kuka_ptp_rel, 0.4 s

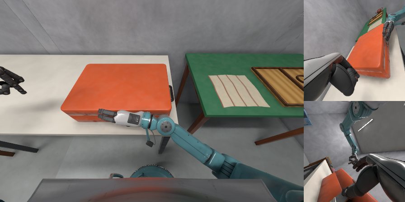R joints 25 11 -53 112 77 -24 -75, 363 169 117, 37 80 -47, -19 56 81, 67, tips 17 6 125, 21 88 125, 4 89 125. L joints 103 103 -83 101 126 -66 -51, 413 472 215, 12 -12 -98, -71 68 -18, 0, tips 21 -45 81, 17 -48 125, 6 -43 75. Torso joints 229. Base. Head 0 54. Camera 174 0 492, 58 0 -81, 0 -100 0

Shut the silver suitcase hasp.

R: PTP_REL {A1 0.31, A2 0.01, A3 0.10, A4 -0.24, A5 0.45, A6 -0.04, A7 -0.17}
R: GRIP(69.8)
R: SET_thumb({thumb_x -3.2, thumb_y -1.2, thumb_z -0.7})
